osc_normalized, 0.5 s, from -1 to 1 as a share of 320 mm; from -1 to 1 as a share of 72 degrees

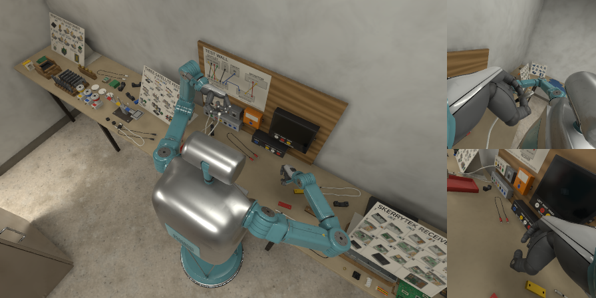R 412 -197 179, -14 22 -96, 84 54 0, 11, tips 18 29 107, 17 66 108, 7 43 74. L 265 99 638, -66 -56 -50, -65 76 0, 0, tips 19 -35 106, 20 -56 108, 7 -45 62. Base. Camera -268 -274 1418, 45 30 -84, 56 -83 1

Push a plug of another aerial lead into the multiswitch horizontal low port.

[0.000, 0.000, 0.000, 0.000, 0.000, 0.000, 0.78, 0.000, 0.000, 0.000, 0.000, 0.000, 0.000, 0.000, 0.000, 0.000, 0.019, 0.009, -0.384, 0.023, -0.008, 0.017, 1.00, 0.000, -0.019, -0.011, 0.002, 0.016, -0.013, 0.000, 0.000, 0.000, 0.000, 0.000, 0.000]
